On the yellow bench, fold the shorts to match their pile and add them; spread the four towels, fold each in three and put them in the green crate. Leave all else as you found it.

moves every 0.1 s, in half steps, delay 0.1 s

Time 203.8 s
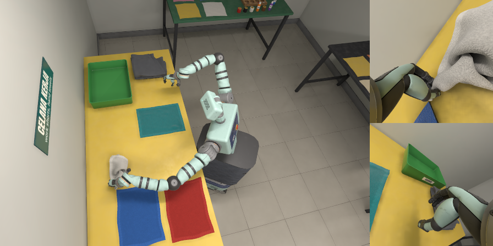C560 R497837525492600504409491542046t513510604i518569605m503569605e587788551 L417881337499600500600501502006t513472605i518453606m503453605e513845334

Lt500497499i500501499m500506499
Lt501488496i499508497m500504498
Lt503471487i498520491m501510495
Lt506457475i497527484m502514491
Lt507454470i496530481m502515491
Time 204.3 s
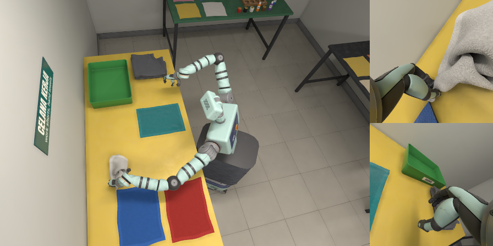C560 R497837526492600504409491542046t513510604i518569605m503569605e587788551 L417881337500600500600500502002t513472605i518458606m503457605e513845334

hold
Lm502513492
hold
Lm502513492
hold
Lt506455471
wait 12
L502494502500502502500
L505480503
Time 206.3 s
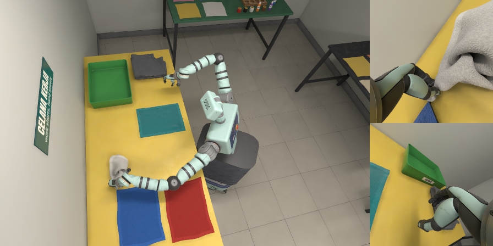C560 R497837525492600504409491542046t513510604i518569605m503569605e587788551 L417881337500600500600500502000t514470605i518457606m503459605e513845334

L507462507501500504500
L510448509499500508500t506455470
L512444510499502508500
L510446510501502508500
L508458509501500506500
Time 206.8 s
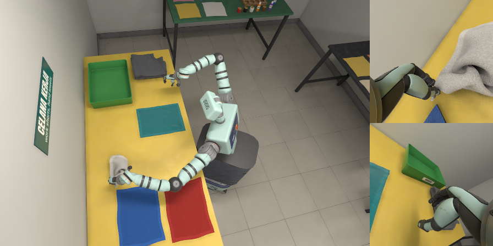C560 R497837525492600504409491542046t513510604i518569605m503569605e587788551 L418870339494600500600506501000t513470605i518457606m503459605e516841331

L507470505501500504500
L505482503
hold
hold
hold
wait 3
